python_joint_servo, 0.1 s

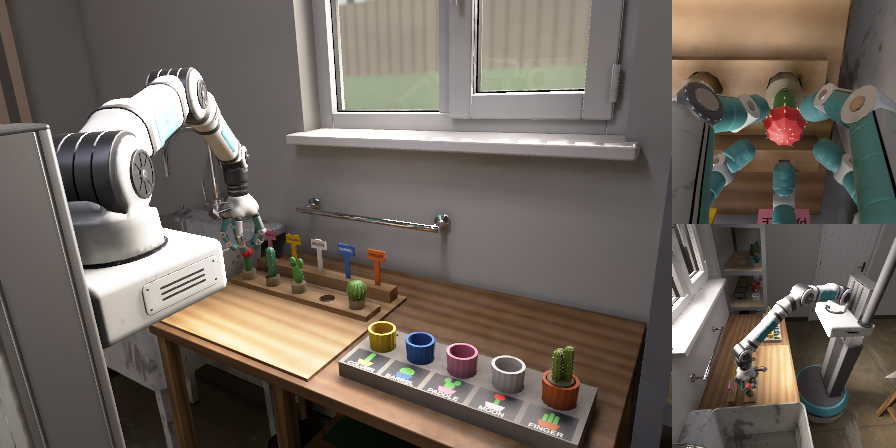R joints -33 70 53 0 57 -3, 653 385 902, 0 0 -100, 81 58 0, 47, tips 0 -32 147, 30 -10 147, 18 25 147, -18 25 146, -30 -10 147. Torso joints 792. Base. Camera -286 -651 1383, 76 57 -31, 58 -81 -7
arm.servo_j([-0.577, 1.219, 0.931, -0.004, 0.989, -0.045])
arm.gripper.move(0.047)
arm.move_thumb(0.000, -0.032, 0.147)
arm.move_index(0.030, -0.010, 0.147)
arm.move_middle(0.018, 0.025, 0.147)
arm.move_ring(-0.018, 0.025, 0.146)
arm.move_little(-0.030, -0.010, 0.147)
torso.move(0.792)
base.move(0.000, 0.000, 0.000)

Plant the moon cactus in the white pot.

arm.servo_j([-0.574, 1.249, 0.919, 0.003, 0.966, -0.052])
arm.move_index(0.030, -0.009, 0.147)
arm.move_middle(0.019, 0.026, 0.147)
arm.move_little(-0.030, -0.009, 0.147)
